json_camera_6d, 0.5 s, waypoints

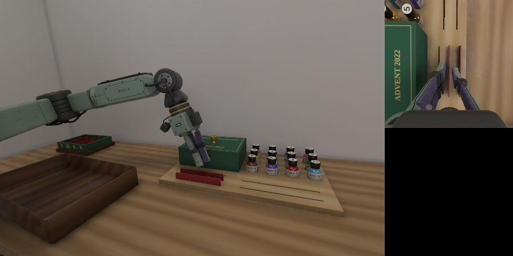R 22 93 562, 37 93 8, -40 23 -89, 14. Base. Camera 293, -6 -97 -23
{"arm": {"position": [0.022, 0.093, 0.562], "rotation": [0.840, -0.296, -0.454, -0.397, 0.234, -0.887], "gripper": 0.014}, "base": [0.000, 0.000, 0.000]}

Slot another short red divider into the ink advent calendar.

{"arm": {"position": [0.023, 0.121, 0.568], "rotation": [0.840, -0.299, -0.453, -0.395, 0.235, -0.888], "gripper": 0.014}, "base": [0.000, 0.000, 0.000]}
